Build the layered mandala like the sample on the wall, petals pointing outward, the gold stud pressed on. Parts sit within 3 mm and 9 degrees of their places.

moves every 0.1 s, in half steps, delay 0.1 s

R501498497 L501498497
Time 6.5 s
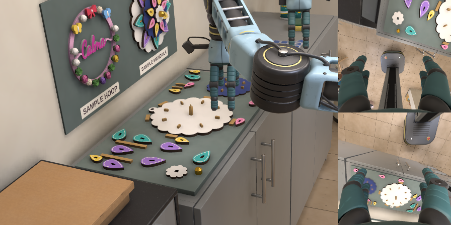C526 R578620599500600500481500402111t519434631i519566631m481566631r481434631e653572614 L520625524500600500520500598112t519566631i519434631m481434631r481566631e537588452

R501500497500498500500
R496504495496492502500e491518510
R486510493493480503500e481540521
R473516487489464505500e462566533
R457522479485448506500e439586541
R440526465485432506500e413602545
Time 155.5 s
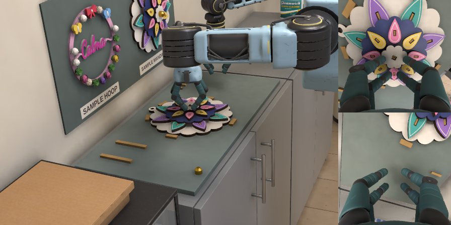C526 R526663660500600500400500509026t518479631i519521631m481521631r481479631e598604684 L500670608500600500600500491034t518524630i519474631m481485628r481514628e498598533

Lt500507500i500494500r500515502
Lr500510501
Lt500503501
hold
hold
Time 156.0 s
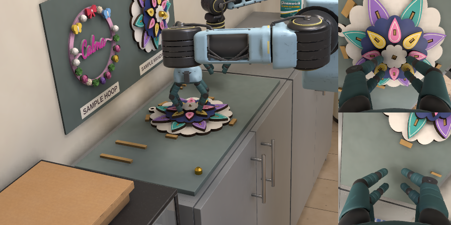C526 R526663660500600500400500509026t518479631i519521631m481521631r481479631e598604684 L500671608500600500600500491047t518532631i519469631m481470631r481531631e498598533

L501496497
L501490497
L501478491
L501468478500498500500t500495499i500505500m500505500r500495500
R501498497 L503468445500492500500i500510500
L505476409500484500500t500495500i500505500r500495500
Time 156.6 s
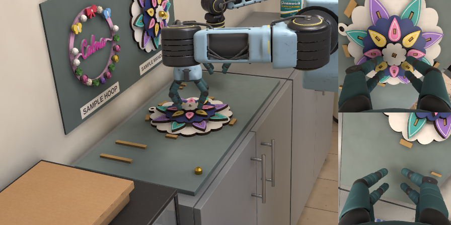C526 R526663660500600499400500509026t518479631i519521631m481521631r481479631e598604684 L500667606499600500600501492043t518530631i519470631m481471631r481529631e497596529

L506486374500478500500t500496500i500505500m500504500r500495500
L506494350500474500500t500496500i500503500m500504500r500495500
L507498336499472498500t500498500i500501500m500501500r500498500
L509500331499472498500t500497499i500505499m500505499r500495499
L509500331499470498500t500498500i500501500m500502500r500498500
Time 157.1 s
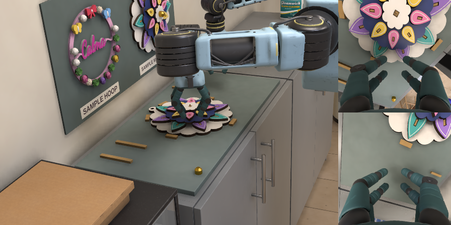C526 R526663660500600499400500509026t518479631i519521631m481521631r481479631e598604684 L501665580499600501600501507031t518524631i519477631m481476631r481523631e497594501

L509500331499470498500t500497499i500504499m500504499r500495499
L509504331499470498500t500499501i500500501m500500501r500500501
L511508335499472498500t500498500i500504499m500504499r500496499
L510526342497472499500t500501501i500499501m500499501r500501501
L509542357497476497500t500500501r500501500
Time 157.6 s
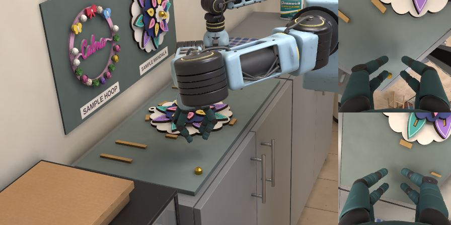C526 R526663660500600499400500509026t518479631i519521631m481521631r481479631e598604684 L502666546499600502596500527025t518521631i519480630m481480630r481520631e513596468

L507546393497480497500
L505538429
L503524462t500500499r500501500
L503512481498498501500
hold
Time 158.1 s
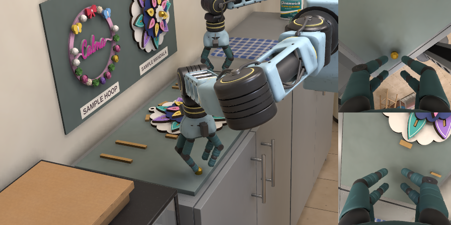C526 R526663660500600500400500509026t518479631i519521631m481521631r481479631e598604684 L503673528501600501593499537026t518521631i519479631m481479631r481521631e525598457

hold
R502498499501500502500
hold
hold
hold
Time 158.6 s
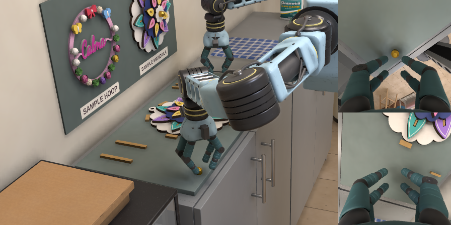C526 R525663660500600500400500509026t518479631i519521631m481521631r481479631e598604684 L503673528500600500593500538027t518522631i519479631m481479631r481521631e525598457

hold
L503498501
L503498503
hold
hold
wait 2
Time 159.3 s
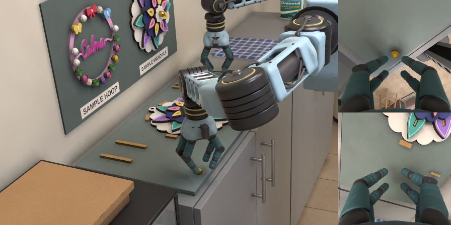C526 R525663660500600500400500509026t518479631i519521631m481521631r481479631e598604684 L503673528500600500593500538027t518522631i519479631m481479631r481521631e525598457

L502504499
L502510499500498500500
L502522499
L502530499
L502530499
L501524502t500495500i500506500m500506500r500494500
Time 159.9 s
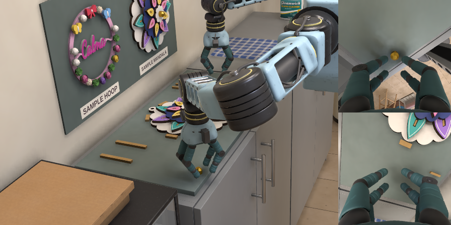C526 R525663660500600500400500509026t518479631i519521631m481521631r481479631e598604684 L503678528501600500592499538027t518522631i519479631m481479631r481521631e524599458

L503514501t500497500i500502499m500502499r500498499
Lt500496499i500508498m500508498r500493498
Lt500496500i500505500m500505500r500496500
L502500499r500497501
Lt500502501i500498501m500503501r500498501
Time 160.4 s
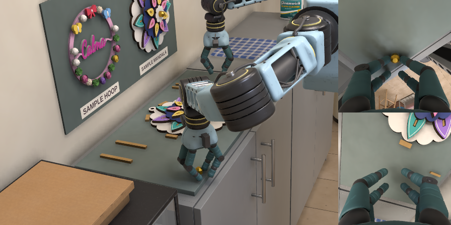C526 R525663660500600500400500509026t518479631i519521631m481521631r481479631e598604684 L503679528500600500592499538017t518517631i519484631m481485630r481516630e523599459

Lm500504500r500497500
Lr500496500
Lt500495499i500507498m500504499r500496499
Lt500491498i500512496m500507497r500493497
Lt500495500i500505500m500500501r500499501
Lt500499500i500503499m500502500r500498500
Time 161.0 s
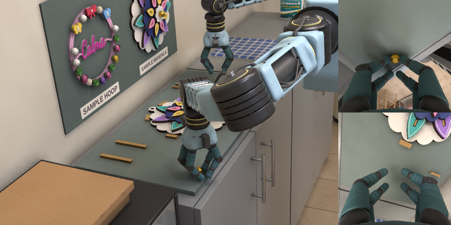C526 R525663660500600500400500509026t518479631i519521631m481521631r481479631e598604684 L503680528500600500592499538015t518516631i519485631m481492630r481509629e523599459

Lt500496498i500508497m500505498r500495498
Lt500492496i500514494m500511495r500490495
L502498499
L502490499t500491497r500491497
L503476501r500492497
L500450506501504502500
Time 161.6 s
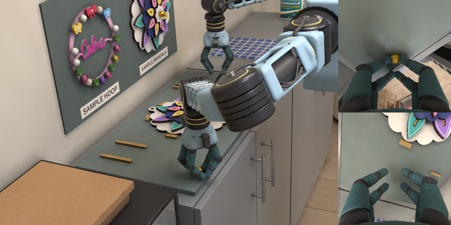C526 R525663660500600500400500509026t518479631i519521631m481521631r481479631e598604684 L503679528500600500592500538014t518516630i519486631m481495629r481506629e523599458

L500428520500508500500i500514495
L498426551498524501500
Re497502499 L493440587498540501500e424478567
L488462622500558500500e398472608
Re498496501 L487480644500568500500e389474633
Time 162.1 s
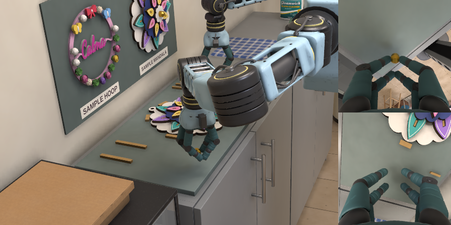C526 R526663660500600500400500509026t518479631i519521631m481521631r481479631e598604684 L502667537500600500597500524014t518516631i519486631m481495629r481506629e514596466

R503500501 L489492659500574500500
L489496665500576500500
L489498670503576501500
L490498671503576501500
L490500673503576501500
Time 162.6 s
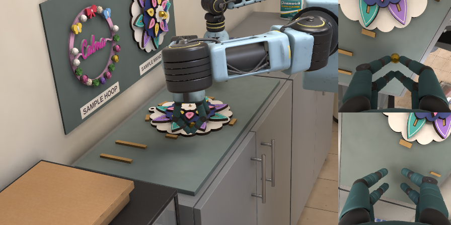C526 R526663660500600500400500509026t518479631i519521631m481521631r481479631e599603684 L499665569500600499596499473014t518516631i519486631m481495629r481506629e497594499

L490500673503576501500
L493504664504574498500
L494504650504568500500
L497506612504550500500
L498506572503534501500
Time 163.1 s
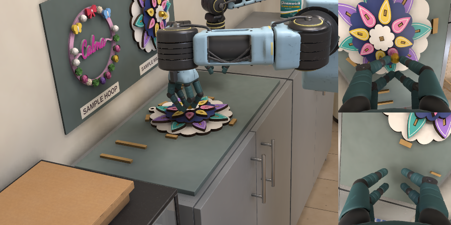C526 R526663660500600500400500509026t518479631i519521631m481521631r481479631e599603684 L496666600501600499574499433014t518516631i519486631m481495629r481506629e496596525

L498504538
L499502513503508501500
hold
hold
hold
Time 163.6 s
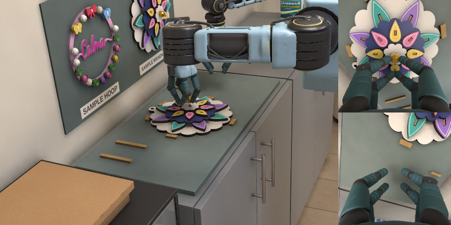C526 R526663660500600500400500509026t518479631i519521631m481521631r481479631e599603684 L496666610500600500563500423014t518516631i519486631m481495629r481506629e499597534

hold
hold
L498500496
hold
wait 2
L503500497
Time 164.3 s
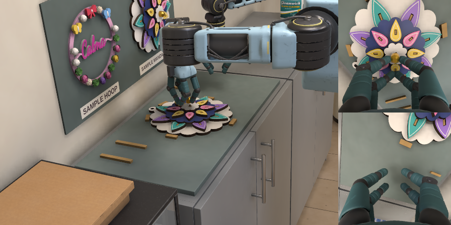C526 R526663660500600500400500509026t518479631i519521631m481521631r481479631e599603684 L496667610500600500563500423014t518516631i519486631m481495629r481506629e499597534

L503502497
L503506497
L503510497
L503512497
L501512497
L501510497
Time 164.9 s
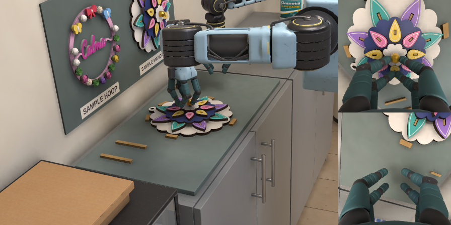C526 R526663660500600500400500509026t518479631i519521631m481521631r481479631e599603684 L496669609500600500563500423014t518516631i519486631m481495629r481506629e499598534

L501508497
hold
hold
Lt500493498i500514494
hold
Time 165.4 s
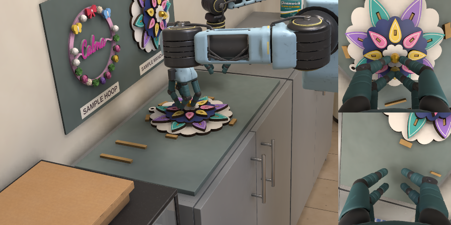C526 R526663660500600500400500509026t518479631i519521631m481521631r481479631e599603684 L496669610500600500563500423014t518516630i519485631m481495629r481506629e499599534

hold
Lt500484493i500526486m500519489r500481489
L501502497t500473486i500539472m500533475r500467475
L501508497t500468480i500545462m500539465r500461465
L501512497t500468480i500545461m500538464
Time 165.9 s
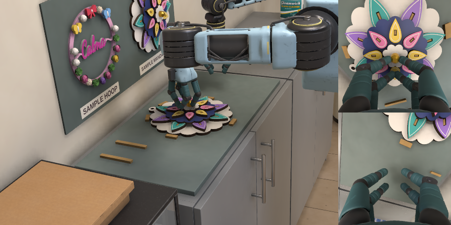C526 R526663660500600500400500509026t518479631i519521631m481521631r481479631e599603684 L496670610500600500563500423012t518515630i519487630m481496629r481505629e499599534

L501518497r500462465
L501524497
L501528497t500469482e503506507
L500530496t500469481i500545463
L500530496
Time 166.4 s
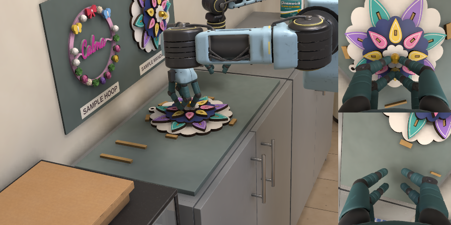C526 R526663660499600500400499509026t518479631i519521631m481521631r481479631e598603684 L496670610500600501563501423012t518515629i519487630m481496628r481505629e499599534

hold
L501524497
L503516497
L503508497
L503500497
L503496497
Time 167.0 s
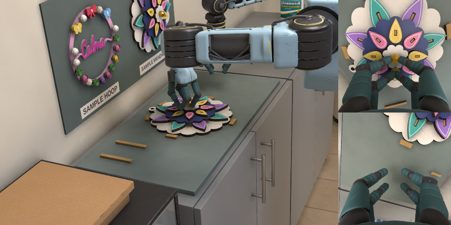C526 R526663660500600500400500509026t518479631i519521631m481521631r481479631e598603684 L496670610501600502564501423012t518515629i519487630m481496628r481505629e499599534

L502494495
hold
hold
hold
L501496497t500483492i500527485m500522485r500477485
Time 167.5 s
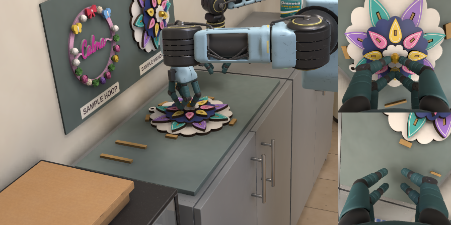C526 R526663660500600500400500509026t518479631i519521631m481521631r481479631e599603684 L496670610500600500563500423012t518515629i519487630m481496628r481505629e499598534

L501496497t500499500i500500499m500501500r500501500
Lt500502500i500498500m500498500r500502500
Lt500504500i500496500m500496500r500504500
Lt500506500i500495500m500488501r500511501
Lt500508500i500494500m500487501r500512501
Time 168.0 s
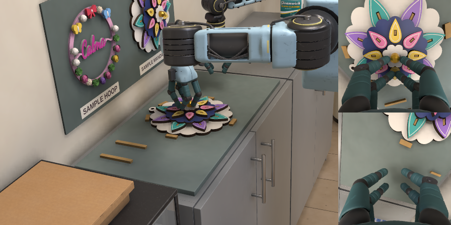C526 R526663660500600500400500509026t518479631i519521631m481521631r481479631e599603684 L496670609500600500563500423021t518519630i519482630m481491629r481510629e499598534

Lt500504501i500496500m500488501r500511501
Lt500500501m500492501r500507501
L501494497
L501486497i500500501
L502460495
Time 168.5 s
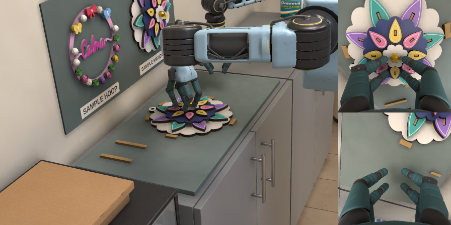C526 R526663660500600500400500509026t518479631i519521631m481521631r481479631e599603684 L496669609500600500563500423028t518522631i519478631m481479631r481521631e499598534

L503428488
L508400466
L514386435
L521398400
L526426372
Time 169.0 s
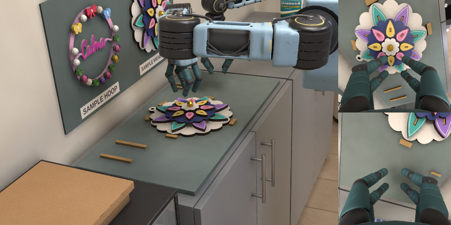C526 R526663660500600500400500509026t518479631i519521631m481521631r481479631e599603684 L497653604500600501563501423027t518522631i519478631m481479631r481521631e497591529

L531458357
L532482350
L531494352
L530502359
L527506383e530506392
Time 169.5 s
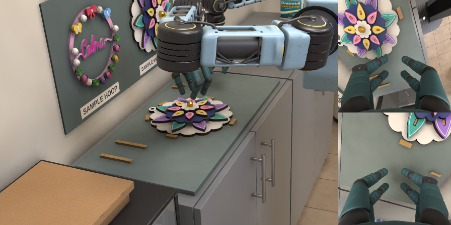C526 R526663660500600500400500509026t518479631i519521631m481521631r481479631e599603684 L503646573499600501563501423027t518522631i519478631m481478631r481522631e498588496

L522508417
L514506451
hold
hold
hold
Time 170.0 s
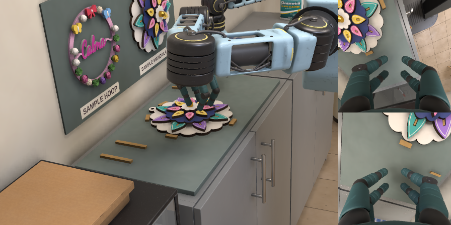C526 R526663660500600500400500509026t518479631i519521631m481521631r481479631e598603684 L506647562500600500563500423027t518522631i519478631m481478631r481522631e502588486

hold
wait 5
L501500508
L500500522
L492500553
L485498584
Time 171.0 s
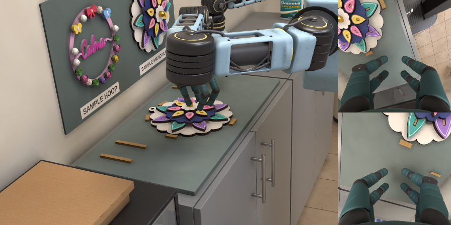C526 R526663660500600500400500509026t518479631i519521631m481521631r481479631e598603684 L506647564500600500563500423027t518522631i519478631m481478631r481522631e500588489

L478498613
L477502631
L475516641
L475536643e497512642
L475564636
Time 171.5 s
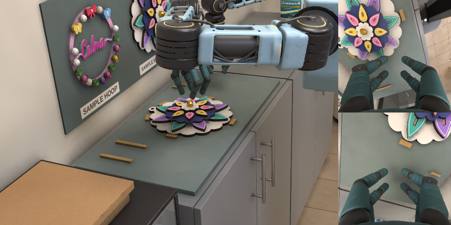C526 R526663660500600500400500509026t518479631i519521631m481521631r481479631e599603684 L501648588501600499563499423027t518522631i519478631m481478631r481522631e496588515

L478584624
L483580594
L491560560
L495534528
hold
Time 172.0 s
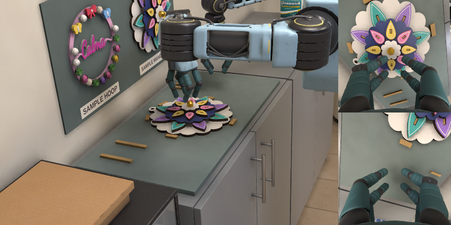C526 R526663660500600500400500509026t518479631i519521631m481521631r481479631e599603684 L497662609501600499563499423027t518522631i519478631m481478631r481522631e498595534

hold
hold
hold
L499504498
L499512498
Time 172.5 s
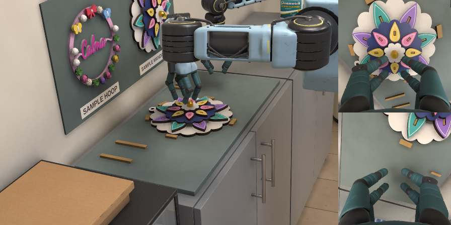C526 R526663660500600500400500509026t518479631i519521631m481521631r481479631e599603684 L496664609500600500563500423027t518522631i519478631m481478631r481522631e498595534

L499524498
L501532497
L501530497
L501524497t500495500i500507499m500505500r500495500
Lt500497500i500503499m500502500r500498500
